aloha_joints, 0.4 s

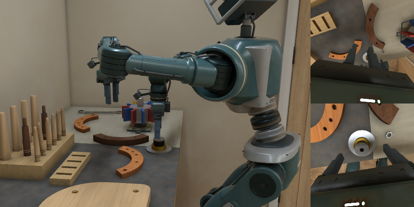R joints 83 -7 -93 95 -98 88 75, 309 125 821, 0 0 -100, 45 -89 0, 109. L joints 101 45 -94 99 99 -93 48, 470 202 937, -1 -1 -100, -10 -99 1, 30. Torso joints 307. Base. Camera -347 1281 1271, 49 -84 -25, -86 -50 1
[1.766, 0.784, -1.632, 1.722, 1.733, -1.624, 0.836, 0.27, 1.444, -0.120, -1.630, 1.656, -1.702, 1.537, 1.311, 0.99, 0.307, 0.000, 0.000, 0.000]

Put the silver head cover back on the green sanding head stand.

[1.760, 0.776, -1.636, 1.647, 1.706, -1.634, 0.767, 0.27, 1.401, -0.130, -1.684, 1.642, -1.745, 1.501, 1.316, 0.99, 0.307, 0.000, 0.000, 0.000]
